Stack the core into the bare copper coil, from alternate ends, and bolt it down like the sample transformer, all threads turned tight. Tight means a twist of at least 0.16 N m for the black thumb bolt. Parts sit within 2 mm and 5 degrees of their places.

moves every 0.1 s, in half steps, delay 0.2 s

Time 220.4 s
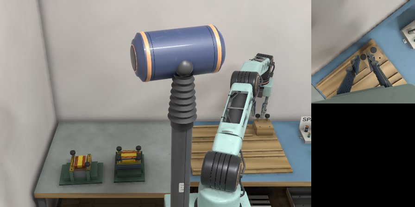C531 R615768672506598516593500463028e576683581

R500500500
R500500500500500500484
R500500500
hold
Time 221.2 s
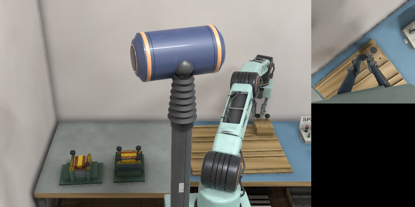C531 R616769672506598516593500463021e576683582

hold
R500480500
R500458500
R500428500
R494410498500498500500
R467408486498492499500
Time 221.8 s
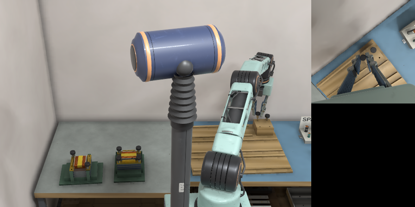C531 R615763671506598516593500463021e576680580

R435422469498486499500
R405454456500482500500
R390484446500478500500
R386500445498476499500
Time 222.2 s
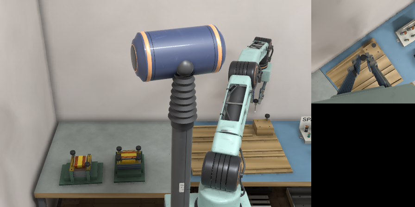C531 R606744667506598517595500470021e568661573

R382502443497476501500e443436453
R382502445497478501500
R382500445497478501500
R384498444497476501500
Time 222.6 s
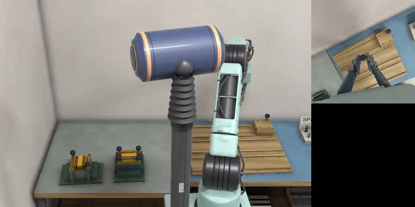C531 R580744656503598518599500488021e555645561

R384500444497476501500
R385500447499476502500
R385500447499476502500
R385500447498476499500
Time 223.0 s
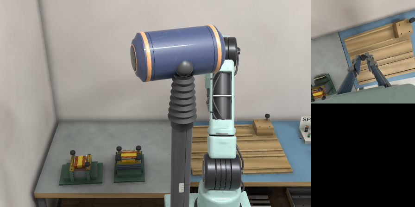C531 R554744644499598518600500506021e547637551

R384500446498478499500
R384500446497478501500
R385500447499476502500
R385500447499476502500
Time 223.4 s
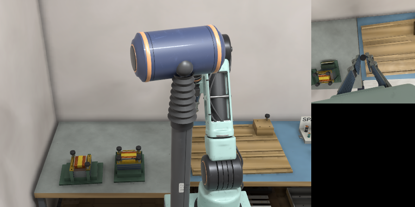C531 R528744632497598517597499523021e540632543

R384500444499476502500
R384498446500476500500
R382500445500476500500
R384500446497476501500
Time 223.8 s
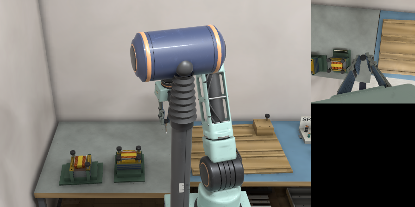C531 R503744620493598516591500541021e534631538

R384500446499476502500
R385500447499476502500
R385500447500476500500
R385500447500478500500
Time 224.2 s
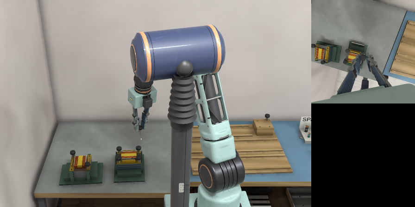C531 R476744608490598515582500557021e527632537

R384502446499478502500
R384500446499476502500
R385500447499476502500
R384500446499476502500
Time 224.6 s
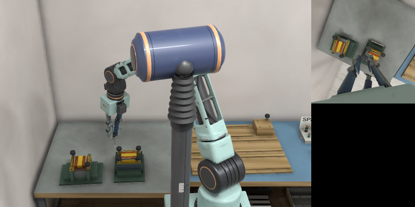C531 R451744596488599512571500570021e517636537

R385504447500476500500
R400516454502480501500
R418530461501484503500
R451536477499490504500
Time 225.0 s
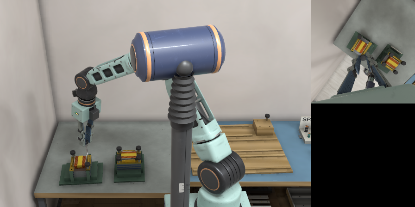C531 R425745585487599510557499582021e504643539

R481534493499496502500
R498520499
hold
hold
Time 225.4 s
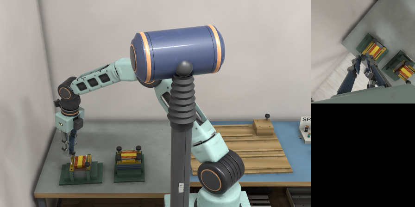C531 R416752581486599509552500585021e498648540

hold
R500500500
R500504500499500502500
R499508502
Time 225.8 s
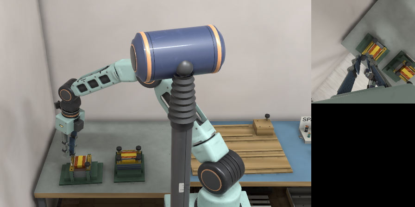C531 R416752581485598509552500585021e499647540

R499508502497498503500
R499508502
R500508500497500503500
R500510500
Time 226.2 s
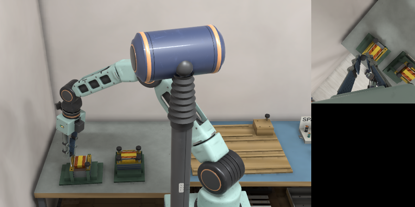C531 R416754581483598507551502586021e499648541

R500510500
R500512500
R500512500
R500510500
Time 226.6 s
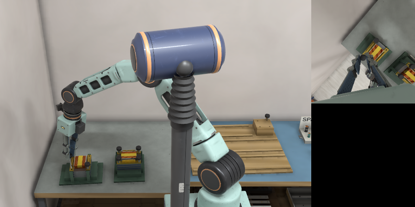C531 R416756581483598506552504586021e499649542

R500510500
R500510500
R500510500
R500510500
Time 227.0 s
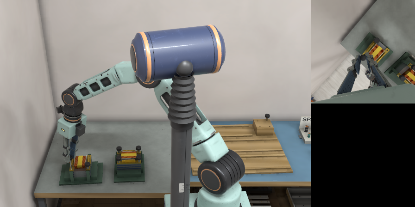C531 R416758581483598506552504586021e498650543

R500512500
R500510500
R500510500
R500510500
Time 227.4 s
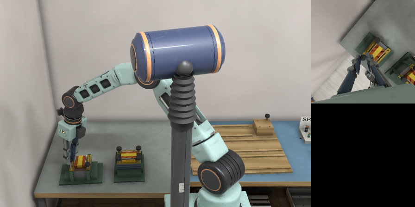C531 R416761581483598506552504586021e498650543

R500512500
R500512500
R500510500
R500510500
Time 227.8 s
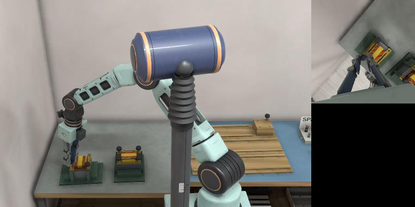C531 R416763581483598506552504586021e497652544

R500510500
R500510500
R500510500
R500510500
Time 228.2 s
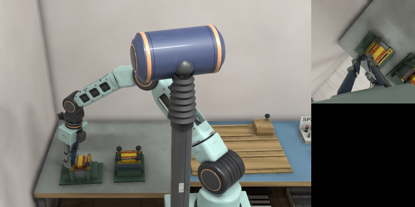C531 R416766581482598506552504586021e496652544

hold
R500502500
hold
hold
R500502500500500500513
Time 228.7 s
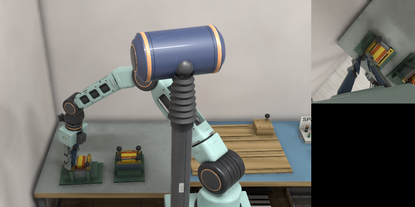C531 R416767581482598506552504586021e496653544

hold
hold
hold
hold
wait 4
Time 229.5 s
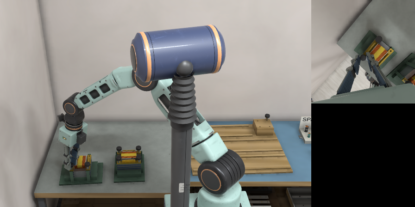C531 R416767581482598506552504586034e496653544

hold
R502484501
R505462504
R524442511500504500500
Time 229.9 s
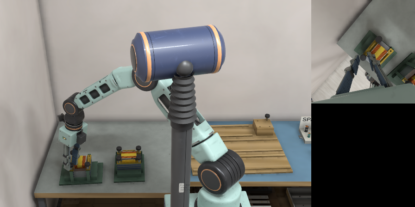C531 R416766581483598506552504586034e496652544

R549436523500510500500
R582456537500518500500
R606482548500522500500
R615498552500522500500
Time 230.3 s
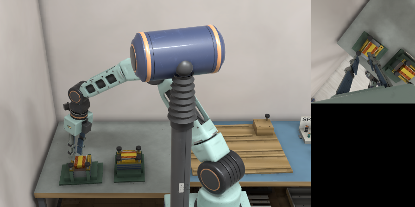C531 R427754586483598508558503581034e505644542

R615500552500522500500
R613500551500524500500
R615500552501524498500
R616500550501524498500
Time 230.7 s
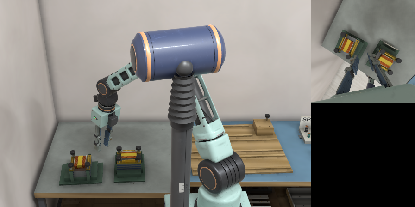C531 R453754597484598511571504570034e519637541

R618500550503524499500
R615500552503522499500
R615500552501522498500
R615500552501524498500
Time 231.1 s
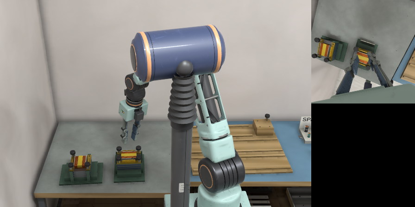C531 R478754608486598515583503556034e529633540

R615500552500524500497
R613500551500522500500
R617500552503524499500
R616500550503524499500
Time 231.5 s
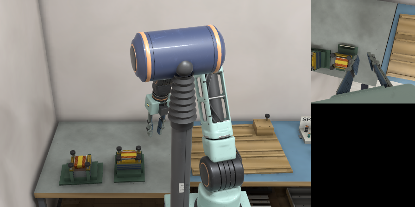C531 R504754619489598517591503541031e537632542

R616500550501522498500
R615500552501524498500
R615500552503524499500
R617500552503524499500
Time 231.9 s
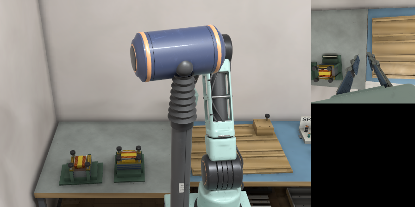C531 R530754630493598520597503524031e544634546

R615500552501524498500
R613502551501522498500
R613502551503522499500
R616500550503524497500
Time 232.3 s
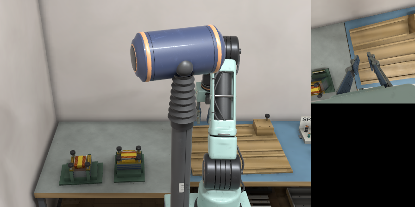C531 R556754641497598521600502506031e552638553

R617500552503524497500
R615500552501522498500
R615500552501522498500
R615500552503524499500
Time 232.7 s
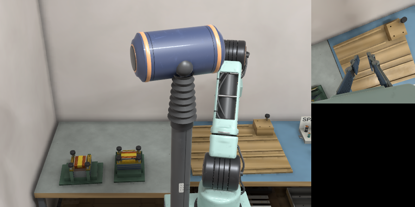C531 R582754652502598522599501489031e560646561

R616502550503524499497
R616502550503524499500
R613504551503522497500
R600516546503520497500
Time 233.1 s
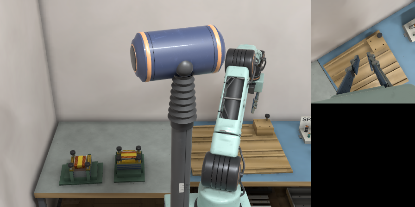C531 R608754663506597522596501471028e570660571

R582528537503516497500
R553534524503510499500
R523530513503506499500
R506518507
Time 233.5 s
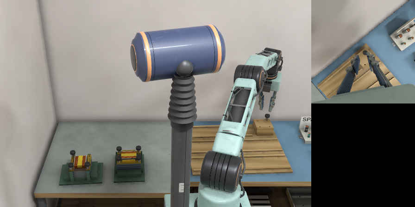C531 R625759670509597521591500459028e580678578

hold
hold
hold
R500512500
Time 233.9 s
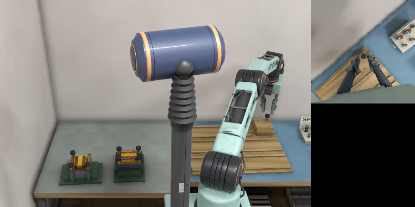C531 R626762671510597522591500458028e580679579

R500526500
R500532500
R501526498
R501516498
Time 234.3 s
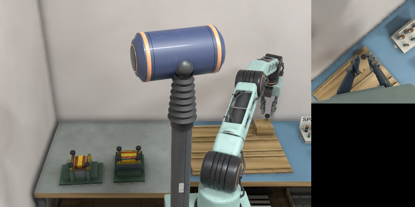C531 R626766671510597522591500458028e580681579

R500506500
hold
R500500500500500500484
R500500500
hold
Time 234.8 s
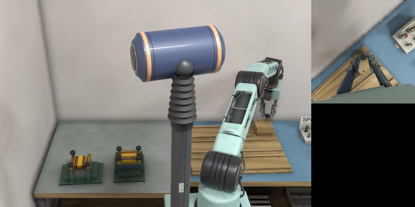C531 R626768671510597522591500458028e580681579

hold
hold
hold
hold
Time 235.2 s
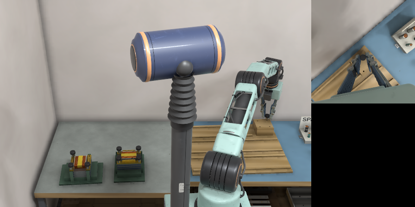C531 R626769671510597522591500458021e580681579

hold
R500480500
R500458500
R500426500
R493408497498498499500
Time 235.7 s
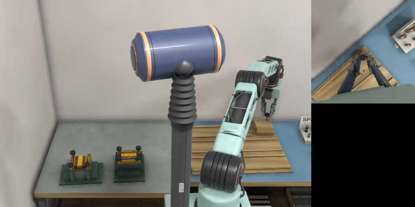C531 R626764671510597522591500458021e580679579

R464408489498492499500
R428426475500486500500
R401458463500482500500
R382484456497478501500
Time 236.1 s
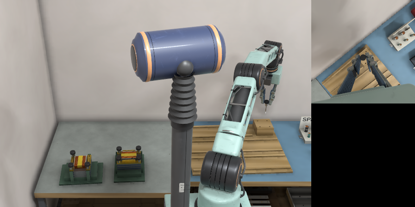C531 R618746669509597523593500464021e575666574

R376500456497478501500
R378502455497478501500
R378500455499476502500
R380500455499476502500
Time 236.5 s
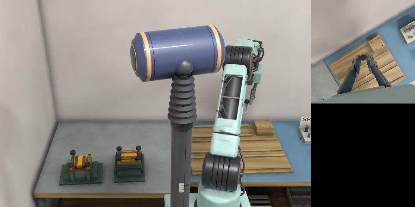C531 R592744659505597524598500480021e562648563

R378500455497476501500
R376500456498478499500
R377500456498478499500
R378500455499476502500
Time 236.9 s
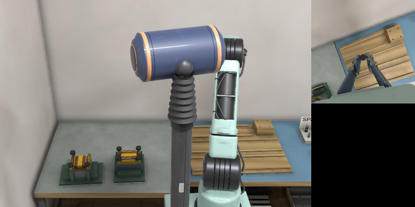C531 R565744650501597525600499498021e553639554

R380500455499476502500
R380500455497476501500
R377500456497478501500
R377500456499478502500
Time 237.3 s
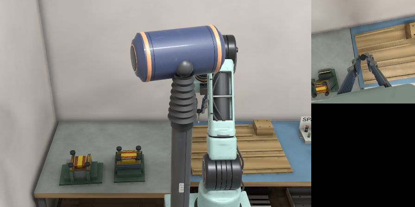C531 R538744640497597524599499516021e545634546

R377500456500476500500
R379500457500476500500
R377500456499476502500
R380500455499478502500
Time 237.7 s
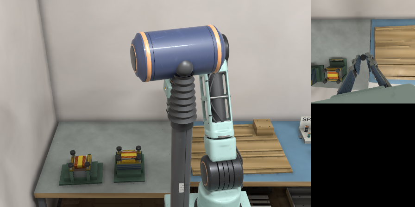C531 R510744630493597523594499533021e538632542

R378500455499478502500
R377500456499476502500
R379500457500476500500
R377500456500476500500
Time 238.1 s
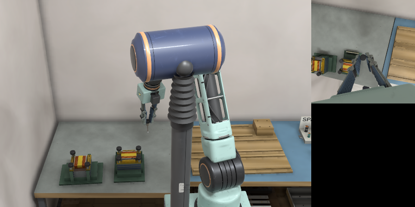C531 R483744621488597521587500549021e530633541

R378500455499476502500
R379500457499478502500
R378500455499478502500
R380504455499476502500
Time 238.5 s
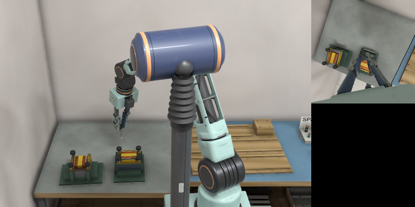C531 R457744611485597518577500563021e521636542

R395516461502478501500
R413530470502484501500
R449536483499490502500
R479536492
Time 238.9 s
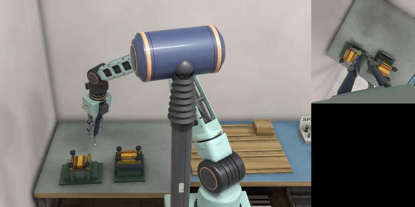C531 R433747603483597516567499575021e509643544

R496520499
hold
hold
R502500501
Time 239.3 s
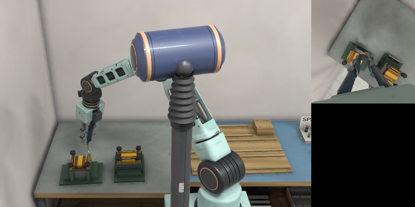C531 R430752602481597515565500576021e507645546

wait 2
R500502500
R499506502498500499500
R501508503496500499500
R501508503
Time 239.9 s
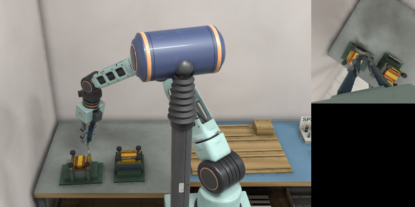C531 R430753602482597515565501576021e507646546

R500508500496500499500
R501508498
R502510501498500499500
R502510501
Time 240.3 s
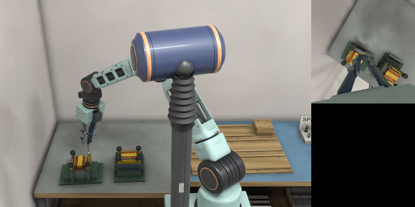C531 R431755602483598512565502576021e506647548

R500510500
R498510499
R500510500
R500512500
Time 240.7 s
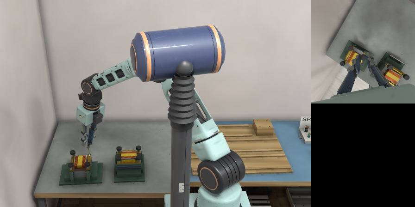C531 R431757602483598512565502576021e506648548

R500512500
R500512500
R500510500
R500510500
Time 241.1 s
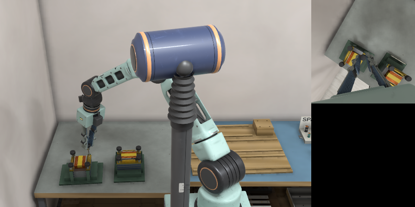C531 R431759602483598512565502576021e505649549

R500510500
R500512500
R500512500
R500510500
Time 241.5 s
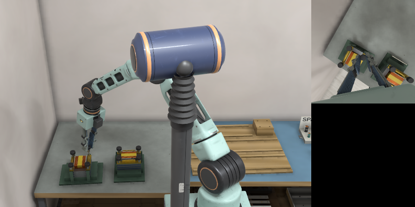C531 R431762602483598512565502576021e504650550

R500510500
R500510500
R500512500
R500512500
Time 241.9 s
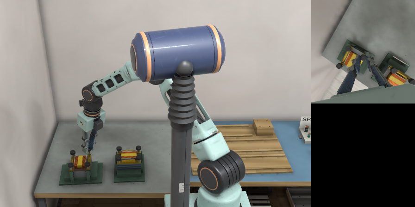C531 R431764602483598512565502576021e504651550

R500510500
R502510501
R501508503
R500500500
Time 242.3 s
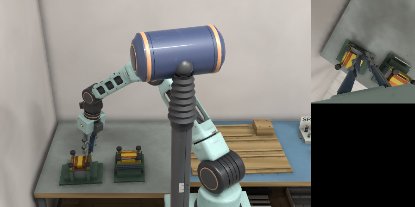C531 R431767602483598512565502576021e503652551

R499500502
hold
hold
hold
hold
